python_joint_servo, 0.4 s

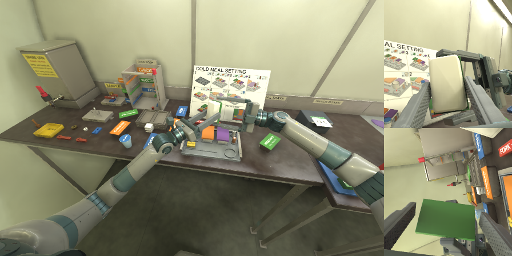R joints 60 38 -65 88 -29 39 28, 685 -12 167, 13 99 0, -36 5 -93, 112. L joints 25 25 -34 115 -140 17 13, 667 7 166, 67 -71 19, -74 -63 24, 59. Torso joints 692. Base. Camera 138 13 544, 73 12 -67, 17 -99 0
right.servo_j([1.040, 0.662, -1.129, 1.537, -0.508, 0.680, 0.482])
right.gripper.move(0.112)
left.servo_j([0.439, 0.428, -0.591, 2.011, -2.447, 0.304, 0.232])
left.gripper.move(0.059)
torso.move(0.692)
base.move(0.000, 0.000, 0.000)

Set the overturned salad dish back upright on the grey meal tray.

right.servo_j([1.040, 0.662, -1.129, 1.537, -0.508, 0.679, 0.482])
right.gripper.move(0.089)
left.servo_j([0.439, 0.428, -0.591, 2.011, -2.447, 0.303, 0.232])
left.gripper.move(0.053)
